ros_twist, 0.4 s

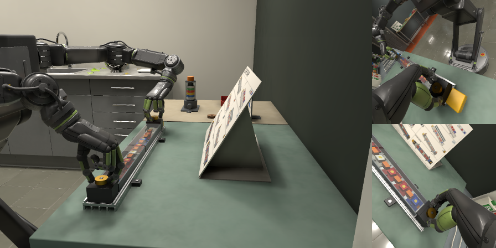R 482 -289 72, -1 -2 -100, 95 32 -1, 24, tips 15 25 124, 25 64 126, 6 65 126, -10 41 66, -21 39 59. L 483 258 69, 0 -1 -100, 52 85 0, 43, tips 16 -18 124, 24 -75 125, 7 -76 125, -10 -40 66, -21 -39 59. Base. Camera 743 -874 368, -12 95 -28, 99 12 0

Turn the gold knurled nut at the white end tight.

right_twist: {linear: {x: 0.002, y: 0.000, z: 0.002}, angular: {x: 0.02, y: -0.04, z: -0.41}}
right_gripper: {position: 0.004}
right_thumb: {thumb_x: 0.010, thumb_y: 0.097, thumb_z: -0.041}
right_index: {index_x: -0.007, index_y: -0.047, index_z: -0.020}
right_middle: {middle_x: -0.002, middle_y: -0.038, middle_z: -0.022}
right_ring: {ring_x: 0.000, ring_y: 0.000, ring_z: -0.008}
right_little: {little_x: 0.003, little_y: 0.000, little_z: -0.007}
left_twist: {linear: {x: 0.000, y: 0.001, z: 0.000}, angular: {x: 0.00, y: 0.00, z: 0.00}}
left_gripper: {position: 0.043}
left_thumb: {thumb_x: 0.000, thumb_y: 0.000, thumb_z: 0.000}
left_index: {index_x: 0.000, index_y: 0.000, index_z: 0.000}
left_middle: {middle_x: 0.000, middle_y: 0.000, middle_z: 0.000}
left_ring: {ring_x: 0.000, ring_y: 0.000, ring_z: 0.000}
left_little: {little_x: 0.000, little_y: 0.000, little_z: 0.000}
cmd_vel: {linear: {x: 0.000, y: 0.000}, angular: {z: 0.000}}
